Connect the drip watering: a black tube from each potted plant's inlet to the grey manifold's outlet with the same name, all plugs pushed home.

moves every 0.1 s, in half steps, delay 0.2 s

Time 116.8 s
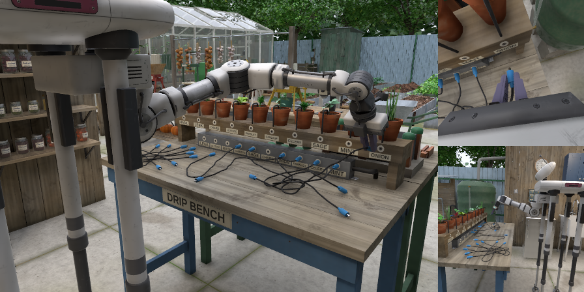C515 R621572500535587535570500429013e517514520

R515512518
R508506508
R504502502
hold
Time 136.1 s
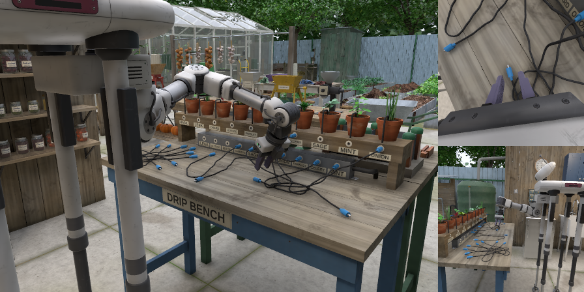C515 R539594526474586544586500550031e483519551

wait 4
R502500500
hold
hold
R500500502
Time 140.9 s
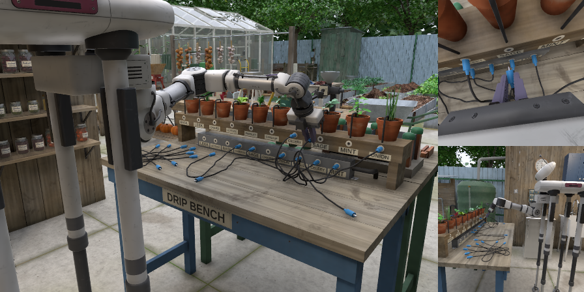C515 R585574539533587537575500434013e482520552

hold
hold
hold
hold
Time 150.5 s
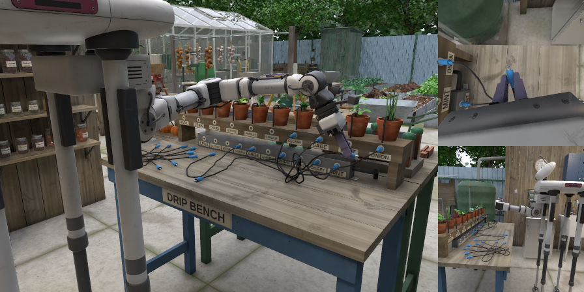C515 R598570484546587481462500408013e496529546

R508500570500422498500e504468490
R506498570500422498500e512468484
R504500570500422500500e517474479
R502502568498424500500e523482477
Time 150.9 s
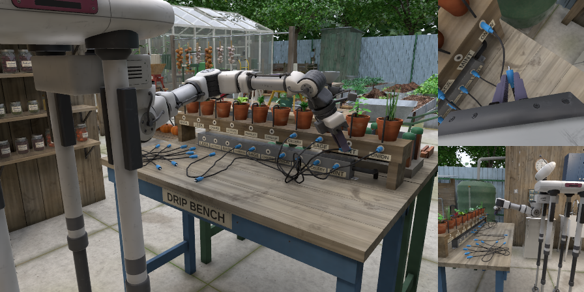C515 R599571499549587510518500402013e495521545

R508504564500432500500e527490475
R512510562500446500500e525500479
R520516551500466500500e522510485
R523520543500482500500e516516492
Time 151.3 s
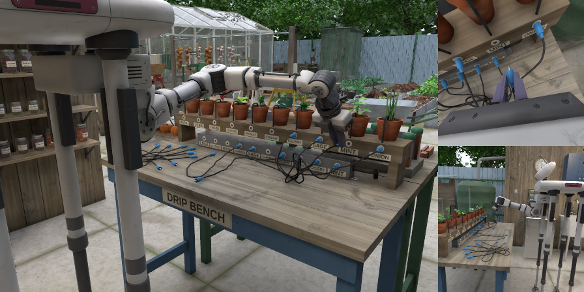C515 R601571514537587533565500424013e500517540

R519518529500492500500e512512494
R512514516
R508506506
hold
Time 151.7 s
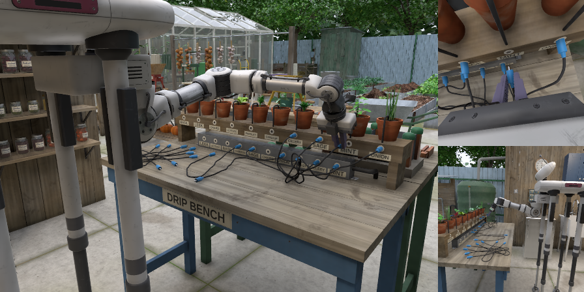C515 R605575522533587537575500434013e503520538

hold
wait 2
R508498508502498498500
R518498513504498496500
R522498515504498496500
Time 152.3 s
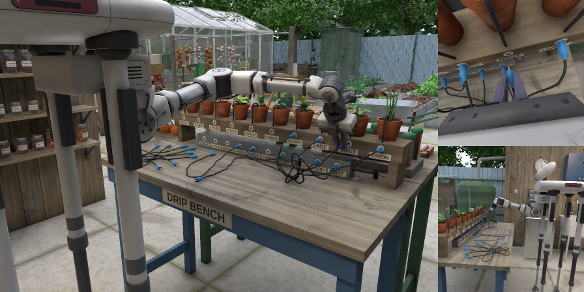C515 R606576522533587537575500433013e504520537

R520498515
R516500516
R514500516
R510500514
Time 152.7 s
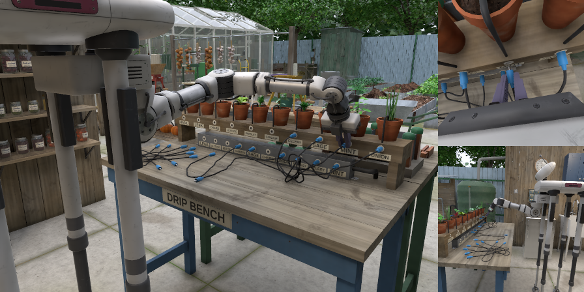C515 R610575526534585540576500434013e506521536

R510500514
R510500514
hold
hold
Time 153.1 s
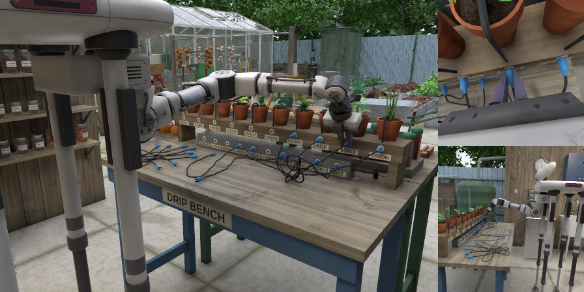C515 R612575527534586539576500434013e507522535

R512502516504500496500
R517502520
R519502523
R519502523
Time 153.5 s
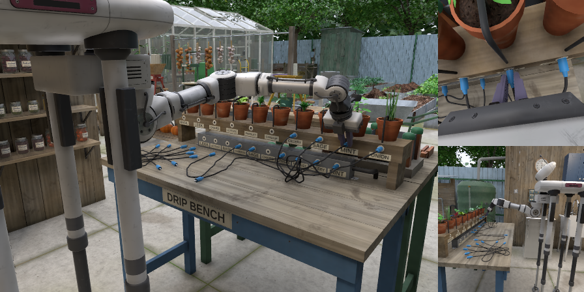C515 R612575528533586539576501435013e507523535

hold
hold
hold
R517502520
R508502510e496492502
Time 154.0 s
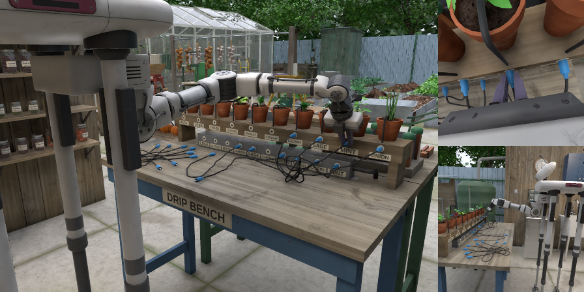C515 R612575528533586539575501434013e508523534

R500500502
R498500500
R498500500
hold
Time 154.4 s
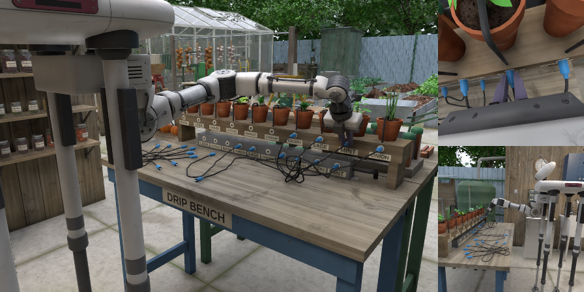C515 R612575528534585540576500434013e507522535

hold
R498500500500500500518
hold
hold
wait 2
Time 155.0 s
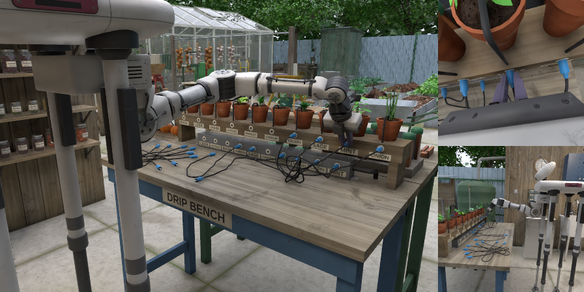C515 R612575528535585540575500434016e507522535

hold
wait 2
R496494494
R490486490
R478476485500502500500
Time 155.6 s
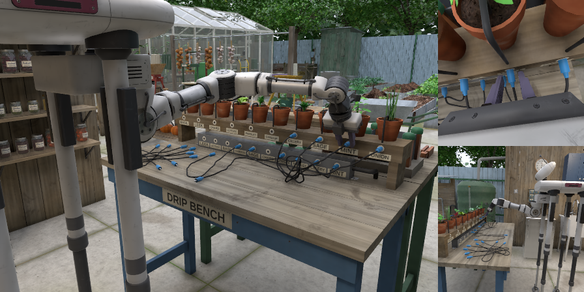C515 R612575528535585540575500434031e507522535

R464470485500506500500
R440472494500514500500e445472538
R416482509500524502500e416476557
R397494523500534502500e388486569
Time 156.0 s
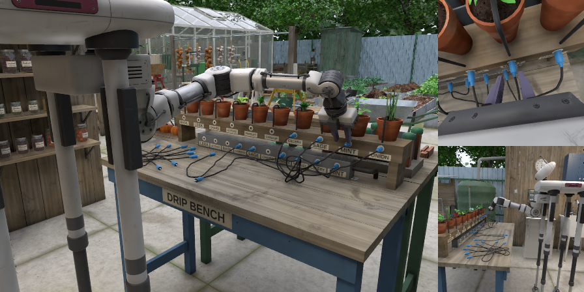C515 R606570525536585539573500432031e503519538

R385504533498538502500e362498574
R377508538498540502500e350508567
R375508536500542502500e344516553
R375508536500542502500e339522539
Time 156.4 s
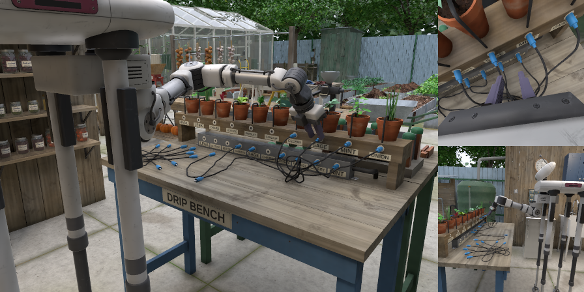C515 R583569530544585529554500416031e480515552

R375506536498542502500e339528523
R375506538498542502500e338538509
R375506538500542502500e344542493
R375504538500542502500e349550481
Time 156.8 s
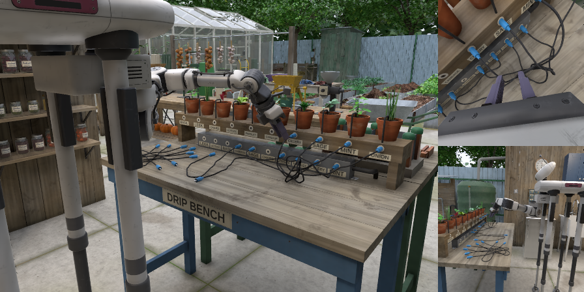C515 R556570538550585514526500403031e446520561

R373504536500542502500e359552466
R373502536500542502500
R373502538498544502500
R371502538498544502500e400556447
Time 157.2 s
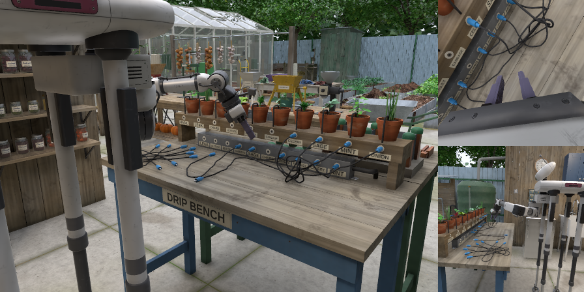C515 R530570546552586498496501400031e414530557

R371502536500542502500e416544444
R371500536500542502500e428542446
R371502538500542502500e442538450
R371508538500542502500e455532455
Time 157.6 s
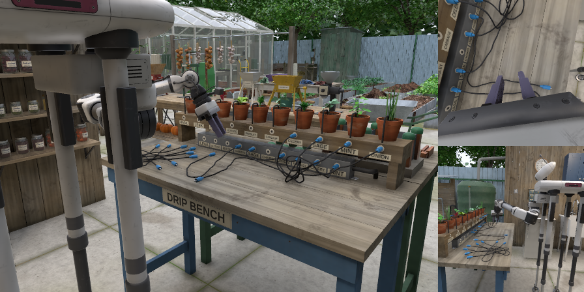C515 R506570553549586484469500405031e391542546

R371514538500542502500e459526457
R373530536498540502500e469528463
R379544536498540502500e473518467
R385560533500538502500e471494467
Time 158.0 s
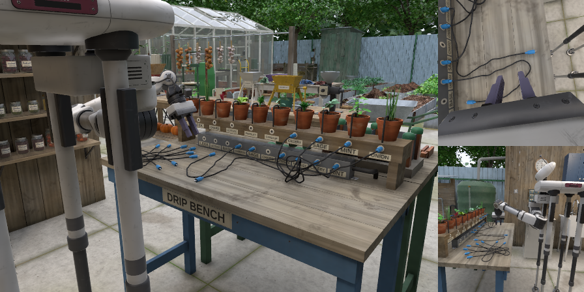C515 R475572562540586469438501421031e380549535

R391568533500536502500e471472469
R401570529500532502500e477466475
R415568525500528502500e486470484
R439552520502520502500
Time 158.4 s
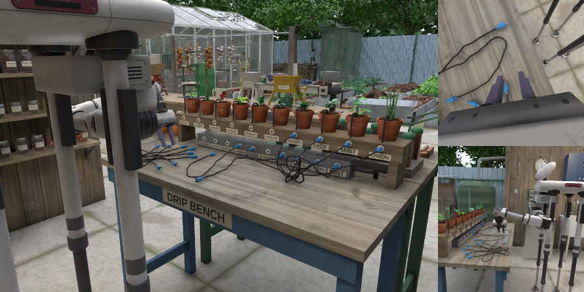C515 R451585569530586459420500441031e373549528

R462532513502512502500
R482514505
R494506502
hold
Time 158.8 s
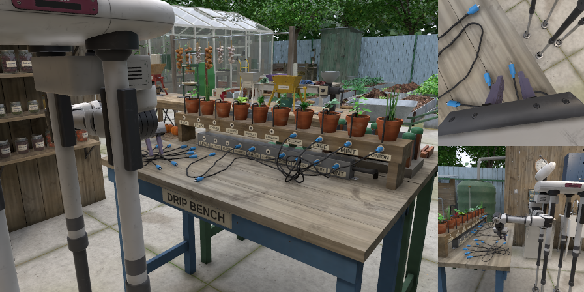C515 R440595572524587456413500452031e371547526

hold
hold
R504512492
R508526486e498506494
R509540482
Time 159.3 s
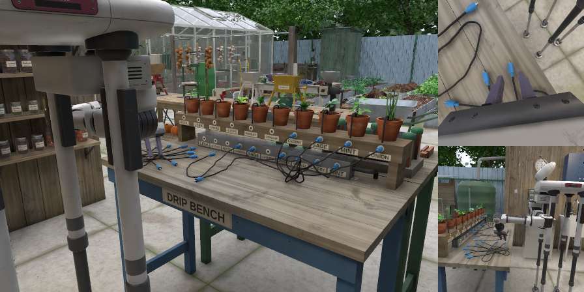C515 R439595573524587456413500451031e371547526

R507544482
R508540486
R506524492
R502512496
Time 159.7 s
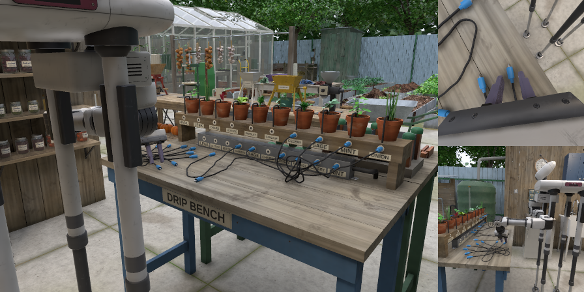C515 R441603569524587456413500451031e371550524

R500504498
hold
R500500500500500500469
hold
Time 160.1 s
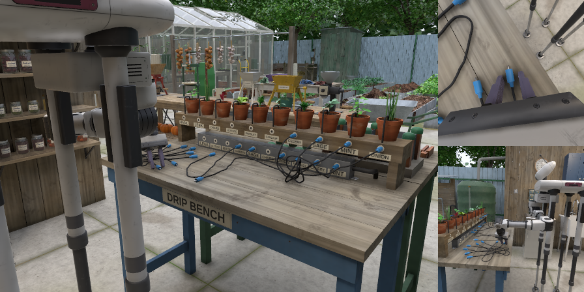C515 R442606568524587456413500451031e371553523

hold
hold
hold
hold
hold
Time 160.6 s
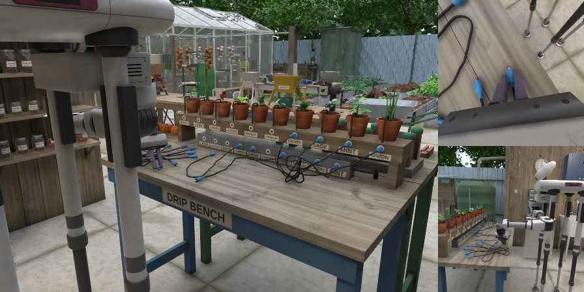C515 R442606568524587456413500451013e371553523

hold
R500492500
R502480502500498500500
R506464508500492500500e498480502
R517452518500482500500e500476506
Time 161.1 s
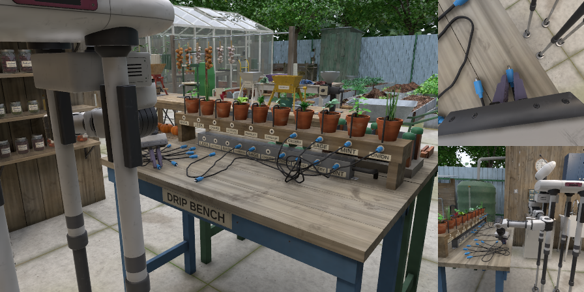C515 R442605568524587457413500451013e370552523

R531446533500464500500e504474512
R543450549500448498500e508478516
R554460560500436498500e508484514
R558474568500428498500e510488516
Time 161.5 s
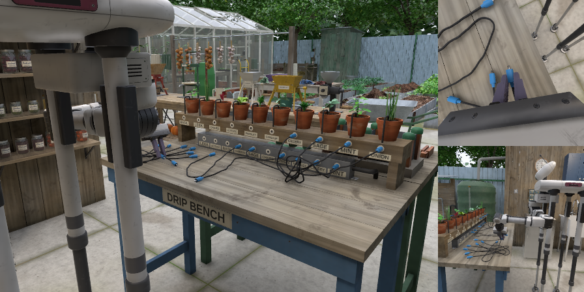C515 R445596572530587461421500439013e371548525

R560486572500424500500e508492512
R558496572502424500500e508490512
R558500572502424500500e513484518
R556502572502424500500e517482522
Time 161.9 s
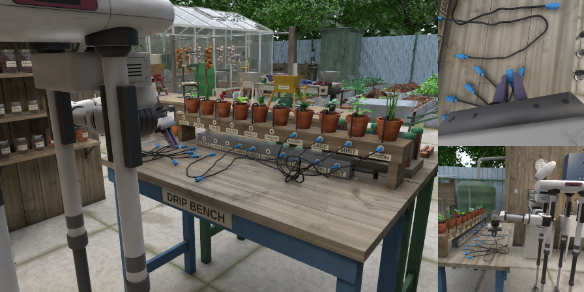C515 R459590588547587483468499405013e373545528

R554500574502424500500e521472529
R554500574502426498500e529466533
R552504572502426498500e539458539
R550508573502428500500e545458543
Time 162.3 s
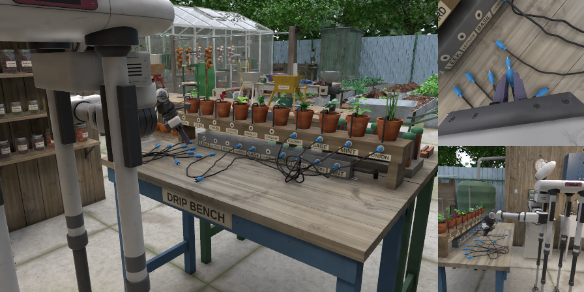C515 R471590603548587511523499403013e377540533

R548514567502436500500e557470548
R546518563502450500500
R540526551502468500500
R533522541502482500500
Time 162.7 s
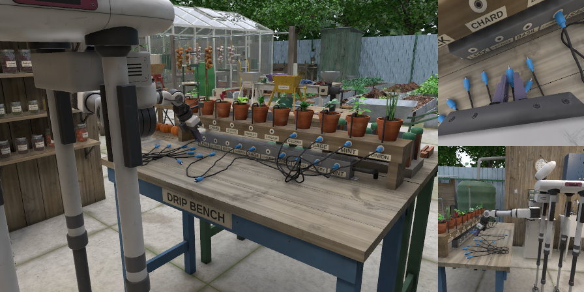C515 R482592618538587533567499425012e387532542

R523520527
R515512518
R506506508
hold
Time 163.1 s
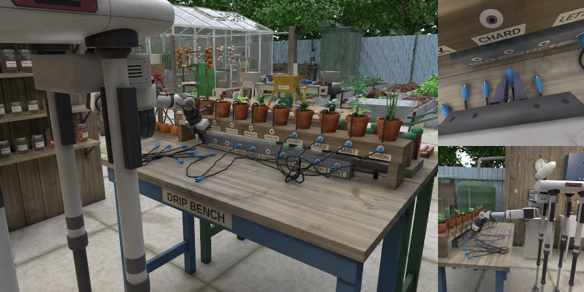C515 R488597626533586538575500434012e397534549

hold
hold
hold
R510500506500498500500e510492506
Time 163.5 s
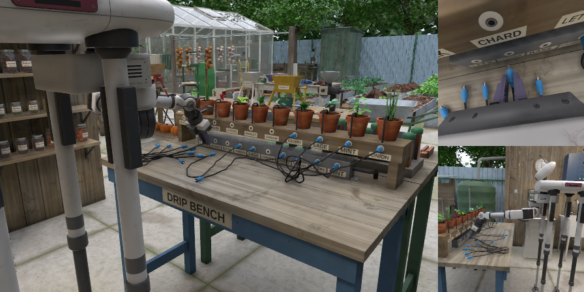C515 R489597626533586538575500434012e398535550

R518500509502498498500
R520502513504498498500
R518502513
R516500516
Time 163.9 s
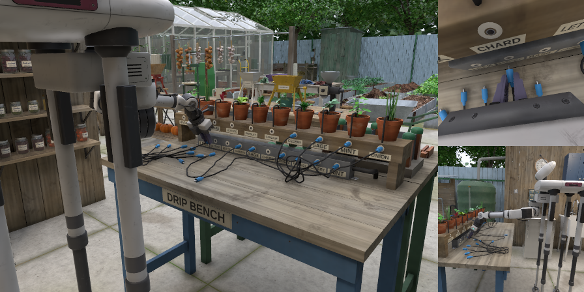C515 R491597628534586538575500434012e400534551

R514500516
R512500514
R508500514
R508500512
